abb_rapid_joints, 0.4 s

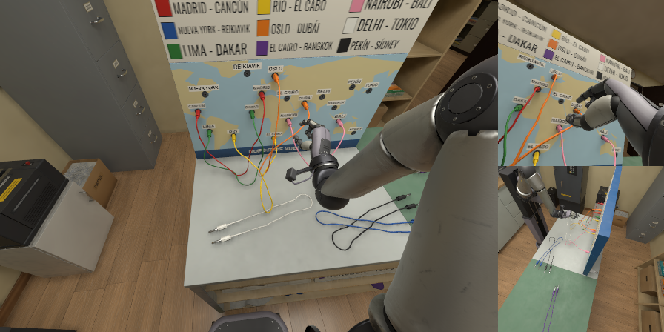R joints 147 14 -6 132 -13 85 26, 543 -190 265, 88 29 -37, 46 -42 78, 16, tips 12 19 104, 13 59 105, 5 37 62, -8 34 55. Torso joints 788. Base. Head -6 49. Camera 128 -6 608, 66 -7 -75, -10 -100 0
MoveAbsJ [147.3,14.0,-6.2,131.9,-12.8,84.8,25.7], vmax, fine, tool0;
g_MoveTo 15.6;
Set_thumb [12.1,19.5,104.3];
Set_index [12.7,58.6,105.5];
Set_middle [5.3,36.8,62.4];
Set_ring [-8.2,33.8,55.4];
Set_torso [788.2];
Set_base [0.0,0.0,0.0];
Set_head [-5.7,48.7];

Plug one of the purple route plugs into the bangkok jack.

MoveAbsJ [147.3,14.1,-6.4,131.8,-12.9,84.8,25.8], vmax, fine, tool0;
g_MoveTo 15.5;
Set_thumb [12.2,19.4,104.3];
Set_index [12.5,58.0,105.0];
Set_middle [5.3,36.9,62.5];
Set_base [0.0,-83.3,0.1];
